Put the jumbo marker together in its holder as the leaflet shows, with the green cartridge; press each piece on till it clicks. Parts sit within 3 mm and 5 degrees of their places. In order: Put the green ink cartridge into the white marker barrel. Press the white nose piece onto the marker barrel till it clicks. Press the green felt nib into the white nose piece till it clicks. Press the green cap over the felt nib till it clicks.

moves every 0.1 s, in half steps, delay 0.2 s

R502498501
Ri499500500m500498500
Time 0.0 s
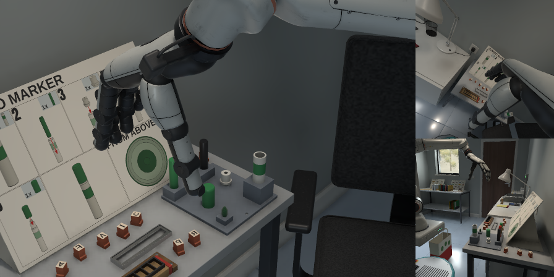C533 R480619424501600500425500567136t521485675i530648677m506649678r482650673l460647646e607580409

Ri497500500m500473498r500485502l500497502
Ri494500500m501437479r501441491l502469509
Ri493500499m502424446r502417458l509424494
Rm503448440r503433425l510416454
Rm502480459r502471437l506449436
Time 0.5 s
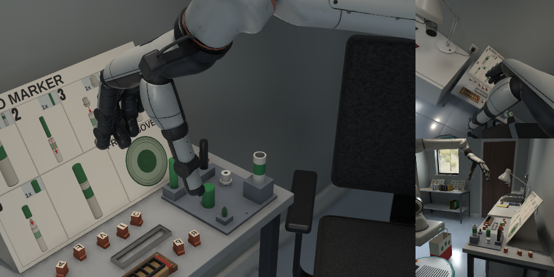C533 R480618424501600500425501567126t521485675i526648677m506614673r482623674l461636651e607580409

Rm501496485l501487453
Rm500499491r501500493l500501482
Ri500501500r500501497l501501493
R502504513500498500500t500506501i500496500l501501495
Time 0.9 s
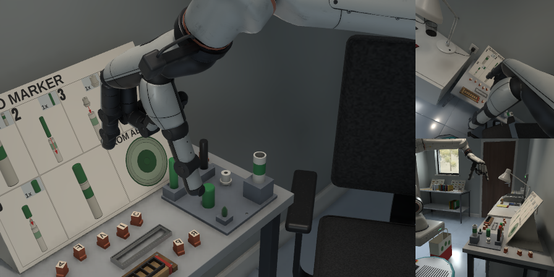C533 R480618424501600500426501567097t521484675i522643678m509562612r485557597l469554593e607580409

R504508527500494500500t500511501i500490500
R503516545499490502500t500514501i500488500
R504520561501486503500t500513500i500489500
R505526575501482503500t500512500i500488500
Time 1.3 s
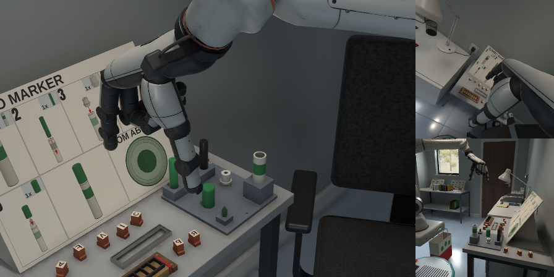C533 R480620426501600500424501565087t522491676i522637678m509562606r486557594l470555585e608580409

R506532587501480503500t500512500i500489500
R506536594501480503500t500512500i500489500
R506538599503480504500t500511500i500489500
R504538598503480504500t500510500i500488500
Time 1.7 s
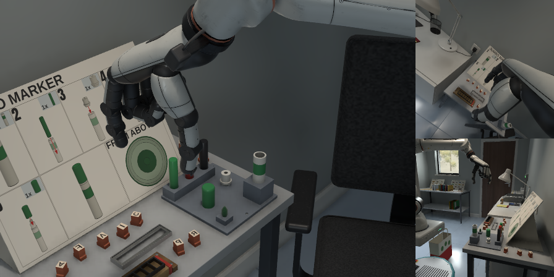C533 R480625441500600500416501555063t522508677i522621678m509562606r486557594l470555585e609580407

R504540598503478504500t500510500i500488500
R505542596503478504500t500510500i500490500
R508542595501480503500t499510500i499495500
R507544597501480503500t500499500
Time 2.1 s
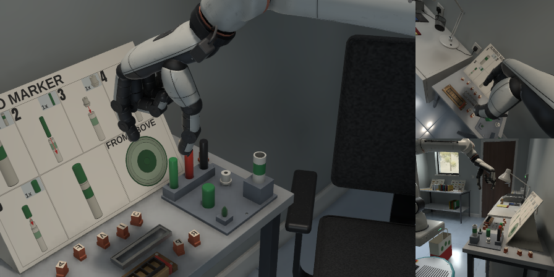C533 R480634461499600500408499540042t522521677i522606678m509562606r486557594l470555584e604580407

R506544594503480504500t501509498i501486497m500500498r500500498l501501498
R505548591503478504500t500502500i500498500m500501500r500499500l501500500
R506550590501478503500t500504500m500500501r500500501l500500501
R505552591501480503500t500507499i500496499m500500499r500500499l501500500
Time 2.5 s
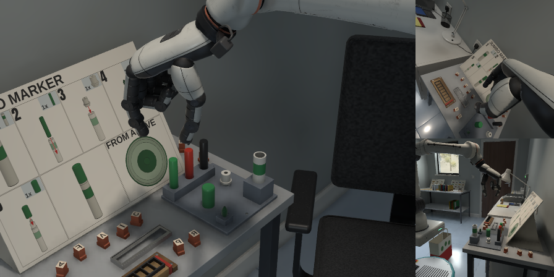C533 R480643481498600500403498524030t522528676i522598678m509561605r486557593l470555584e594580413

R504552586501480503500t500501500i500502500m500500501r501500500l500500501
R505554580501480503500i499503500m500500501r500500501
R506556569502482501500i499505501r500500501l500500501
R506552553504484502500
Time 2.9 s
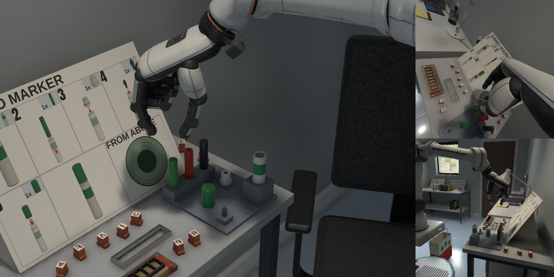C533 R480654501496600499400496507021t522536676i522595677m509561604r486557593l470555584e584583427

R504548539501486503500
R503538524501490503500
R502530513502494501500
R503516504
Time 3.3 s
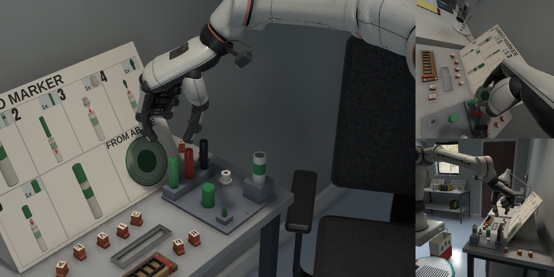C533 R481666513495600499400495494027t521533676i521600678m509562606r486557594l470555585e577588440

hold
R501498498500500500500
R501498498
hold
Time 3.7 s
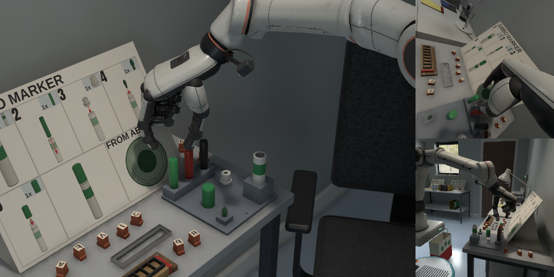C533 R481670515495600499401495491027t521533676i521600678m509562606r486557594l470555585e576589442

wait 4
R503496499
hold
hold
hold
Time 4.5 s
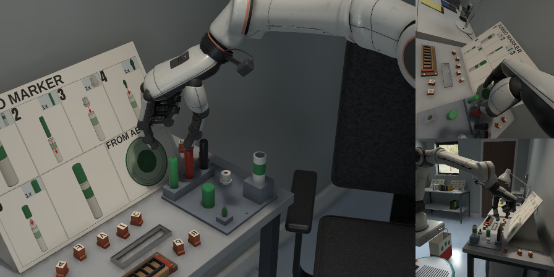C533 R481670515495600499401495491027t521533676i521600678m509562606r486557594l470555585e576589442

R502508496
R502520496
R502528496
R503528499
R503526499
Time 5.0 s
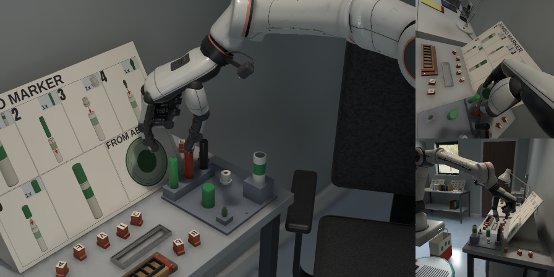C533 R481672514495600499401495491027t521533676i521600678m509562606r486557594l470555585e576590442

R503522499
R503516499
R501510498
R501506498
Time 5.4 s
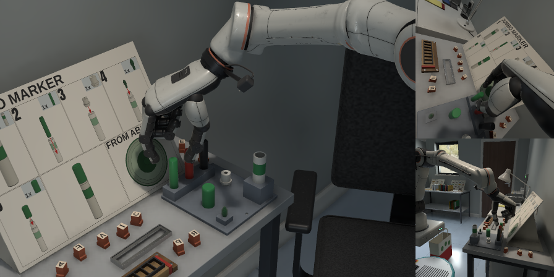C533 R481679514495600499401495491027t521533676i521600678m509562606r486557594l470555585e575590443

hold
hold
hold
Rt500505500i500495500
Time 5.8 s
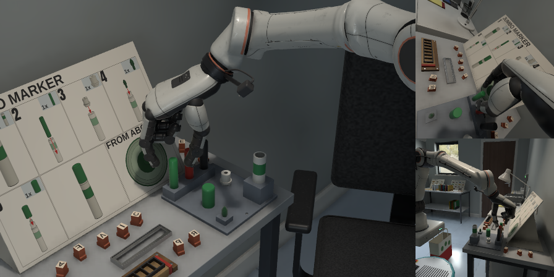C533 R481680514495600499401495491027t521533676i521600678m509562606r486557594l470555585e575590443

hold
Ri500494500
Rt500503501i500494500
Rt500503501i500494500
Rt500504500i500494500
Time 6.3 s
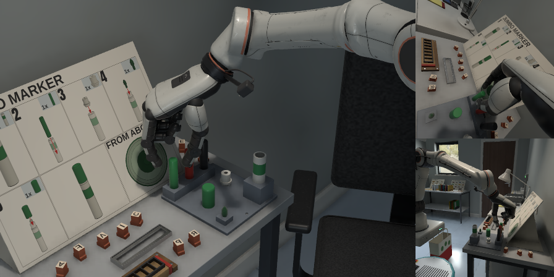C533 R481680514495600499401495491019t522537676i522595678m509561606r486557594l470555585e575590443

Rt500506500i500494500
Rt499506500i500494500
Rt500505500i501494500
Rt500506500i501494500
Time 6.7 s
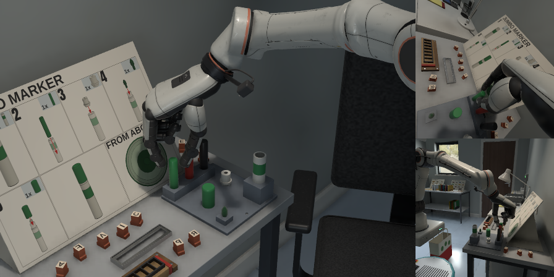C533 R481680514495600499401495491010t522543677i522587679m509562606r486557594l470555585e575590443

Rt500506500i501494500
Rt500503499i500496499m500500499l501500499
Rt501507497i501492497m500500497r500500497l501501497
Rt501512496i502487495m500499495r500500496l501500496
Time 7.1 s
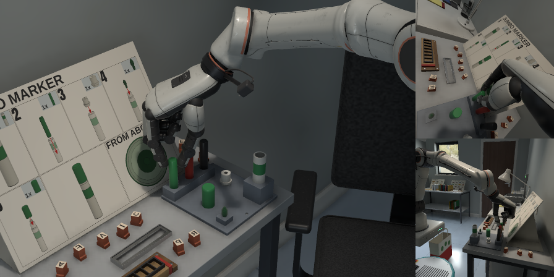C533 R481680514495600499401495491004t521547678i523582679m509562606r486557594l470555585e575590443

R503490499t501514496m500500495r500500496l501500496
R503474499t501514496i502487496m500500495r500500496l501501496
R503454499i502488496m500500495r500500496l501501496
R501440498500498500500m500500496r500501496l501501497
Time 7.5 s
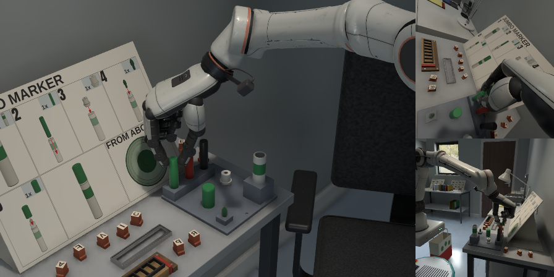C533 R481679514495600499401495491003t521547677i523581678m509562600r486557590l470556581e575590443

R509434500498498499500t502514496m500500496r500501496l500501497
R520436501496498500500m500500496r500501496l500501497
R539440503494498499500m500500496r499501496l500501497
R560440503494498499500m500500496r499501497l500501497
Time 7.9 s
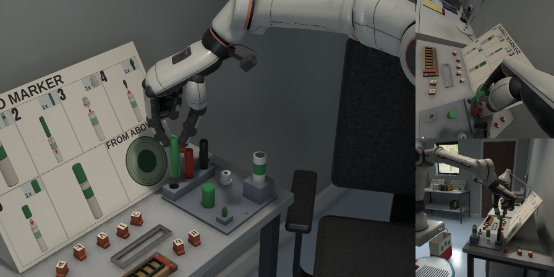C533 R482666514495600499401495490003t521547677i523581678m509562595r486558584l470557576e577589441

R578444503491498500500
R588452504491496500500m500502497r500502498l500501499
R593464505490496497500
R594474503490496497500
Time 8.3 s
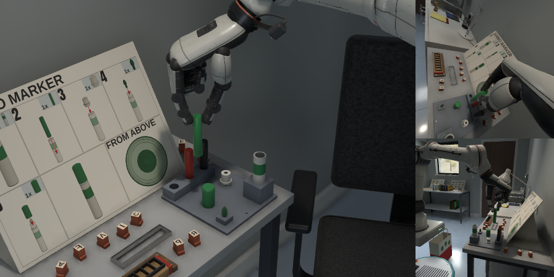C533 R495654515494600494401494489003t521547677i523581678m509562591r486559581l469559573e582587439

R589482503490496497500
R580492504
R564502503493498496500
R547510501493498496500
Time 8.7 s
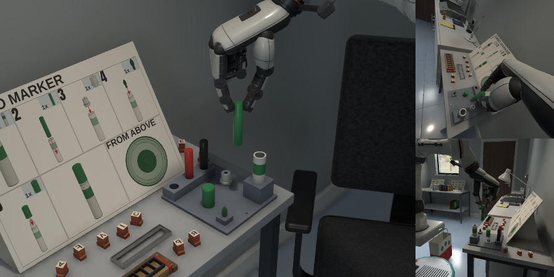C533 R514649516495599489401493487004t521547677i523581678m509564589r486560580l469559573e588585438

R531518501
R514520499
R505514498
hold
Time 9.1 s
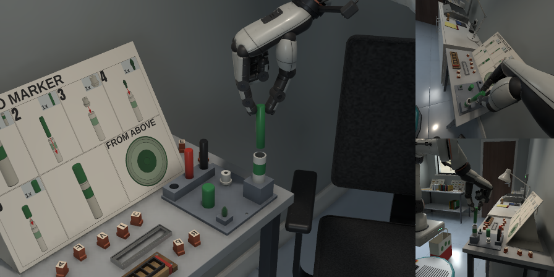C533 R523652517496599486401494486004t521547677i523581678m509564589r486560580l469559573e590585438

R501502498
hold
hold
hold
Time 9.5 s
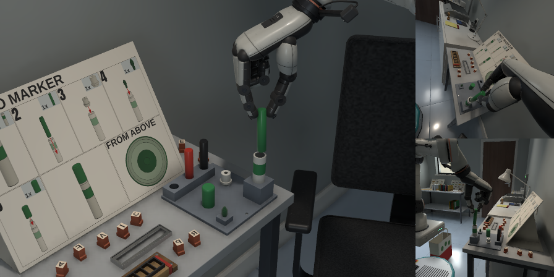C533 R523653517497599486401495486004t521547677i523581678m509564589r486560580l469559573e590585439

R501502494
R500506491499500502500
R499506493
hold
R500500500
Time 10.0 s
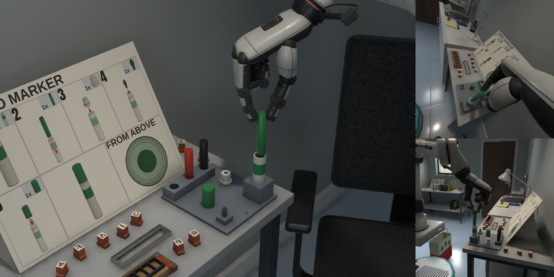C533 R523655516496599485401494486004t521547677i523581678m509564589r486560580l469559573e590585438

R500500500502500501500
R502500496506500501500
R504500488512500502500
R502500483514500503500
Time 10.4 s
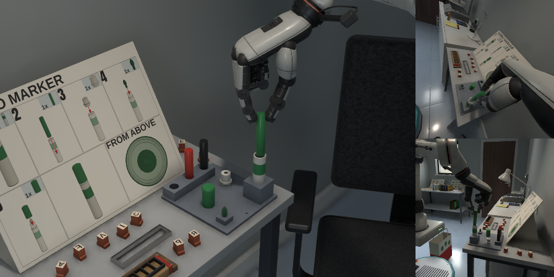C533 R523655516496599486401494486004t521547677i523581678m509564589r486560580l469559573e590585438

R502502483514500503500t503514497r499501499
R502506488512500502500
R503506490509500500500
R502504492504500500500
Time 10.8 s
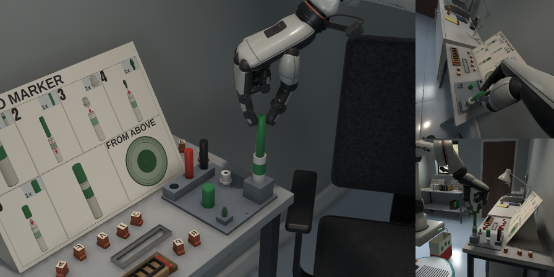C533 R523656514494600496401493486004t522547677i523581678m509564589r486560580l469559572e592583431

hold
hold
hold
R500510500
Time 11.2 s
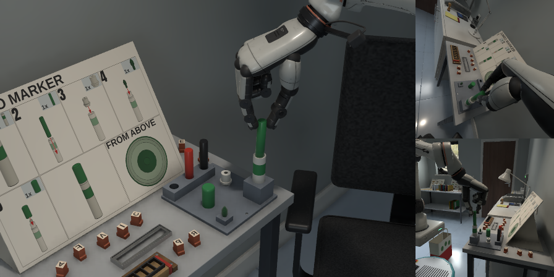C533 R524657513493600499401493485004t522548677i523581678m509564589r485561579l469559572e593582428

R500526500
R501542498
R501550498
R501550498
R503544499
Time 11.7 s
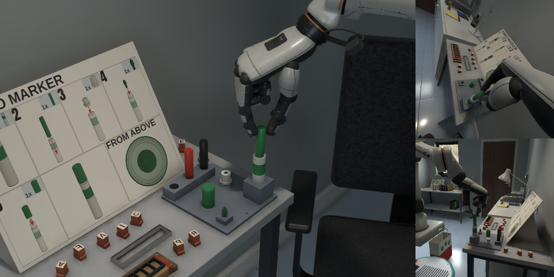C533 R523662513494600499401493485004t522548677i523581678m509564589r485561579l469559572e593582429

R503530499
R501518498
hold
hold
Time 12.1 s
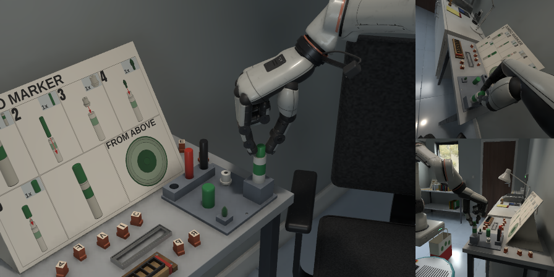C533 R524672513494600498401493485004t522548677i523581678m509564589r485561579l469559572e592583431

R501498498
hold
Rt502510497i501490497
Rt500503499i500497499
R501496498t500499500i500501500
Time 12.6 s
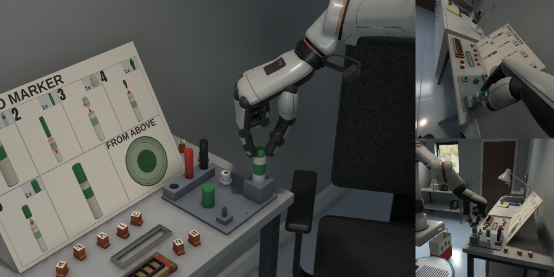C533 R523673513493600499401493485004t522548677i523581678m509564589r485561579l469559572e592583431

Rt500499500i500501500
R501496498t500499500i500502500
Rt500498500i500502500
R501496498t500495500i499507500m500499502r500499502l500499502
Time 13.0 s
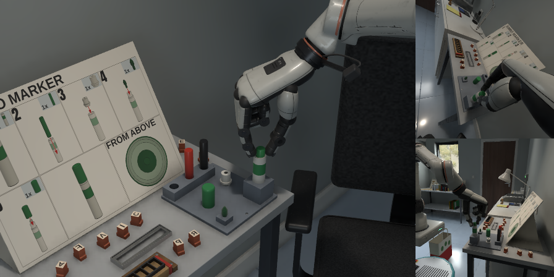C533 R523673513493600499401493485007t522546677i523583679m509564589r485561579l469559572e592583431

Rt500491499i499511499m500500503r501496504l500500504
Rt500488499i499515499m500498509r500498508l501497507
Rt500492500m500499506r500499506l501499504
Rt500496500i499505500m500499509r500500504l501497505
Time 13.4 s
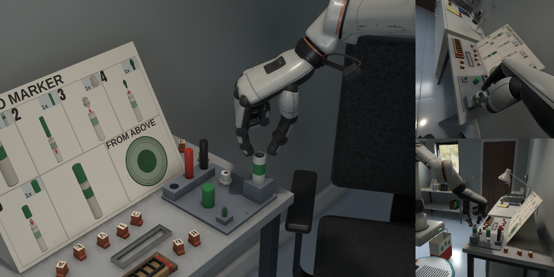C533 R523672513493600499401493485015t521540677i522590678m509563591r486559582l468559574e592583431

R500496500501502498500m500500508r500500503l501498504
R497484501499510493500r500500503l501498504
R491472504498518483500r500500503l501500503
R481470510495532475500m499500502r500500503
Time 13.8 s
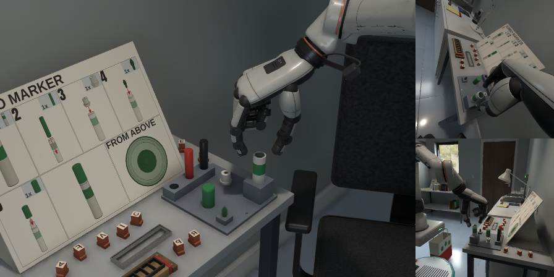C533 R523672513494600499401494486027t521533677i521600678m509562602r486557589l470555581e592583431

R471476516495546468500r500500503
R465484522498554470500
R464494524501556473500
R464504524504560480500
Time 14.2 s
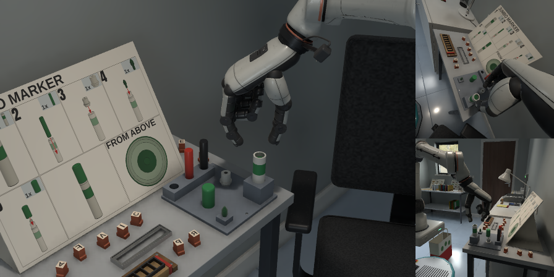C533 R521667515511599495401512509027t521533676i521600678m509562605r486557593l470555584e590582429

R467514523509562484500
R474520518511562488500
R478524515514560491500
R482530513516558495500
